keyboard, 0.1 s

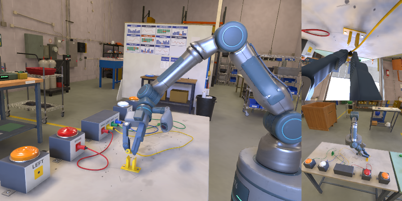R -38 309 621, -17 60 -78, 96 -9 -28, 12. Base. Camera 384, 2 22 98, 100 -7 0

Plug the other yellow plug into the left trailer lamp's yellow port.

> a5 f4 s4 x12
